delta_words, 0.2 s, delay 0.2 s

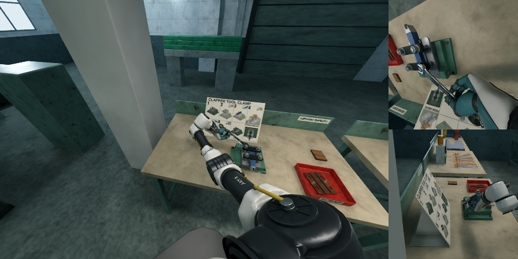R 226 552 632, 89 11 43, -2 98 -21, 0, tips 23 47 120, 24 63 125, 4 56 121, -10 40 66, -21 39 60. Base. Camera 1568, 0 65 76, 100 0 0

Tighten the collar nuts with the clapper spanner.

R right 2 ccw 4t496519490i498485495m500491496r500500501l500499500 B500500500
